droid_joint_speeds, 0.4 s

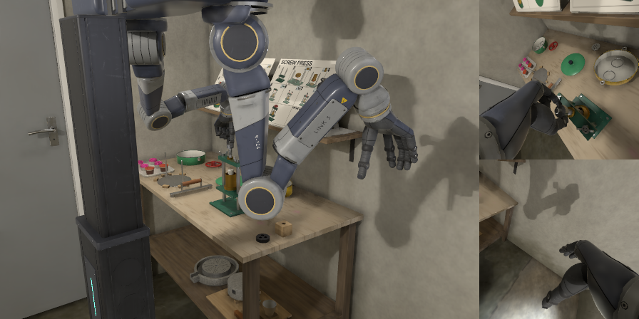R joints 33 13 16 129 26 -114 -33, 341 -355 404, 0 0 -100, 100 0 0, 96, tips 15 -12 123, 21 106 124, 4 106 125, -13 107 122, -28 104 102. L joints 57 45 -62 74 14 -88 70, 517 439 273, -6 -16 -99, -35 -92 17, 12, tips 16 -29 124, 15 -67 125, 6 -45 63, -10 -42 56, -22 -42 51. Torso joints 801. Base. Camera -364 -814 656, 57 77 -28, 80 -60 -1

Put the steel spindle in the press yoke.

[0.00, 0.00, 0.00, 0.00, 0.00, 0.00, 0.00, 0.00, 0.000, 0.000, 0.000, 0.000, 0.000, 0.000, 0.000, 0.000, 0.000, 0.000, 0.000, 0.000, 0.000, 0.000, 0.000, 0.49, 0.11, -0.27, 0.04, 1.01, 0.79, -2.33, 1.00, 0.000, 0.000, 0.000, 0.000, 0.000, 0.000, 0.000, 0.000, 0.000, 0.000, 0.000, 0.000, 0.000, 0.000, 0.000, 0.000, 0.000, 0.000, 0.000]
